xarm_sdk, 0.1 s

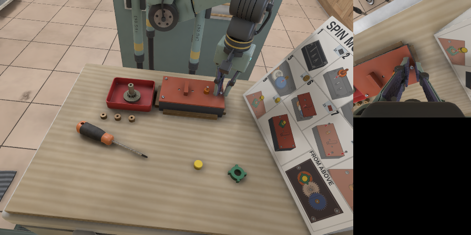R 543 235 80, 0 0 -100, 33 94 0, 14. Base. Camera 1032 135 516, -63 -3 -78, -14 99 7
arm.set_servo_cartesian([543.0, 234.8, 80.5, 179.9, -0.1, 160.9])
arm.set_gripper_position(98)
base.move(0.0, 0.0, 0.0)

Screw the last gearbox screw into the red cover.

arm.set_servo_cartesian([542.1, 231.8, 80.5, 179.9, -0.1, 191.4])
